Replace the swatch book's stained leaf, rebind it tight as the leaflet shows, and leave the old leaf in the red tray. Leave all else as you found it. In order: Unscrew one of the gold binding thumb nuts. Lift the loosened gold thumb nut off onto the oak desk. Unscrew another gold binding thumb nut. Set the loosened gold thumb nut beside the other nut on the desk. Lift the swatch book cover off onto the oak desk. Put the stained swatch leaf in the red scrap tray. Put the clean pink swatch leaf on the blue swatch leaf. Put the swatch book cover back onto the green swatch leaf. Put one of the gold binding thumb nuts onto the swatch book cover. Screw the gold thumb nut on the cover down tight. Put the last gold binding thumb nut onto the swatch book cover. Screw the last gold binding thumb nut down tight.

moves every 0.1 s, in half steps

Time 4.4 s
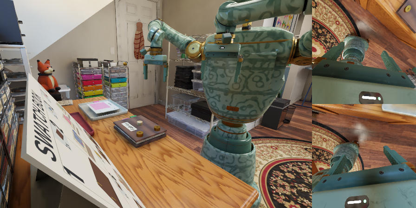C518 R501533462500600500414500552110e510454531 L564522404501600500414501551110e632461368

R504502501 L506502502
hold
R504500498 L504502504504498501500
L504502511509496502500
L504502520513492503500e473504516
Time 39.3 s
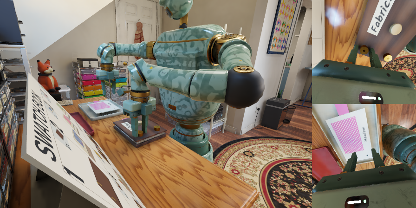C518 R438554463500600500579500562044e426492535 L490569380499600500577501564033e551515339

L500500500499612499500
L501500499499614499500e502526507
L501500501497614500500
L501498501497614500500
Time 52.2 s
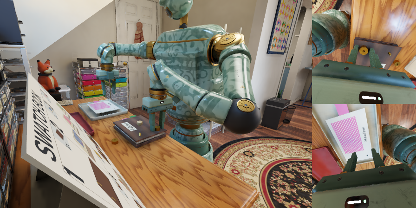C518 R438554463500600500579500562044e426492535 L505570392500600500419500442033e558535347

hold
hold
L501498501500500500467
hold
hold
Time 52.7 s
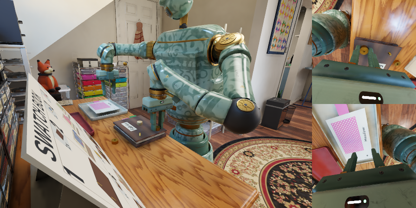C518 R438554463500600500579500562044e426492535 L505569392500600500419500442024e558535347

hold
L500500500499492501500
L500500500501454501500
L500500500501412501500
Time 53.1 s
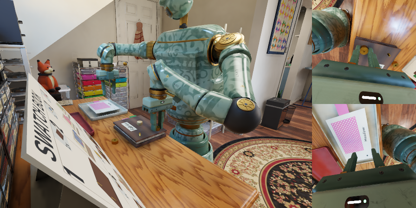C518 R438554463500600500579500562044e426492535 L505569392500600500427500431024e558534346

L500500500501390501500e495474485
L500500500500386500500
L500500500501386501500e495476488
L500500500501386501500
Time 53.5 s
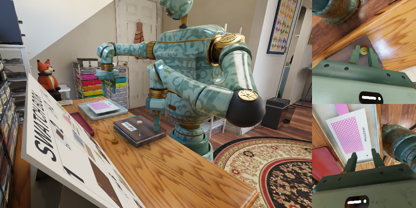C518 R438554463500600500579500562044e426492535 L505569392500600500490500400024e557528343

L500500500501386501500
L500500500501386501500e497480492
L500500500501386501500
L500500500501386501500
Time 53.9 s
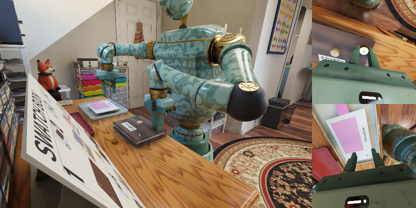C518 R438554463500600500579500562044e426492535 L506569392500600499575500434024e556523341

L500500500503386503500
L500500500503388503500e500484494
L499500501503388503500
L499500501501386501500
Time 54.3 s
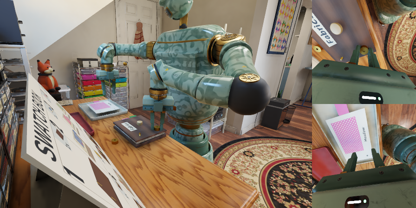C518 R438554463500600500579500562044e426492535 L506569392500600499599500511024e555519339

L499500501501386501500e498484496
L499500501503386503500
L499500501503386503500
L499500501501386501500
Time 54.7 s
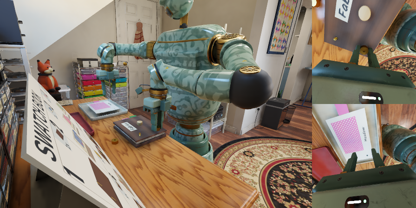C518 R438554463500600500579500562044e426492535 L506569392500600500558500581024e554514338

L499500501501386501500
L499500501501386501500e496488496
L499500501503388503500
L499500501503388503500
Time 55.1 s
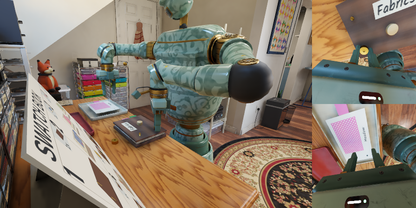C518 R438554463500600500579500562044e426492535 L506569392500600499478501598024e553511337

L499500501503386503500
L499500501501394501500
L499500501501432501500
hold
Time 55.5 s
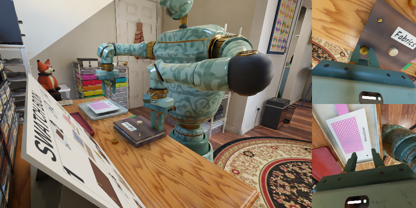C518 R438554463500600500579500562044e426492535 L506569392500600499422501563024e552507337

L499500501501496501500
hold
L499500501501508501510
L499500501501548501509e507516501
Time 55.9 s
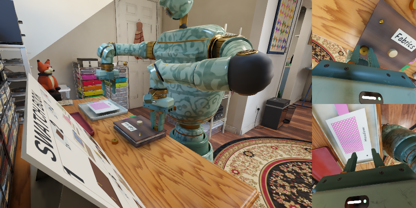C518 R438554463500600500579500562044e426492535 L506569392500600499420501560025e552507337

L499500501500590500500
L501500501499610499500
L501498501497614500500
L500498500499614501500e510524504
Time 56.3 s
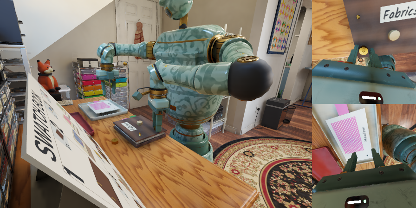C518 R438554463500600500579500562044e426492535 L505570392500600500470500596033e552510337

L501500499499614499500
L501500499499614499500
L500500500499614499500
L501500501497614500500e506522505
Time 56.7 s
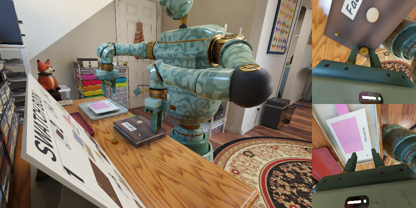C518 R438554463500600500579500562044e426492535 L505570392500600500560500580033e554514338

L501498501497614500500
L501500501499614499500
L500500500499614499500e505522507
L500500500497614500500
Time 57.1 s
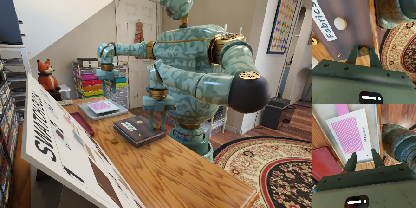C518 R438554463500600500579500562044e426492535 L505569392500600500600500508033e555519339

L501500501497612500500
L501500501499612499500
L500498500499614499500e506526508
L501500499500614500500
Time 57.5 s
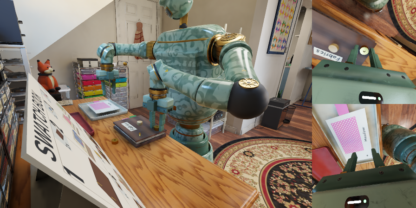C518 R438554463500600500579500562044e426492535 L505569392500600500573500432033e556523341

L501500499499614501500
L501500501497614500500
L501498501497614500500e501526511
L500500500499612499500
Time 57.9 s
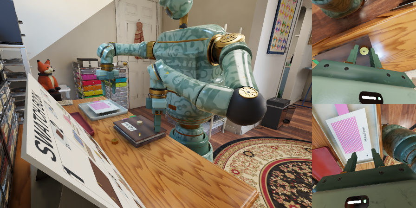C518 R438554463500600500579500562044e426492535 L505569392500600500498500400033e557528343

L500500500499612499500
L500500500499614499500e505528515
L501500501499606499500
L501500501500566500500
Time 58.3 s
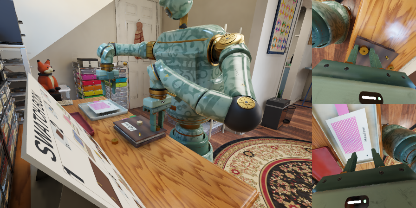C518 R438554463500600500579500562044e426492535 L505569392500600500426500433033e558534346

L500500500500524500500
L501498499499504501500
hold
hold
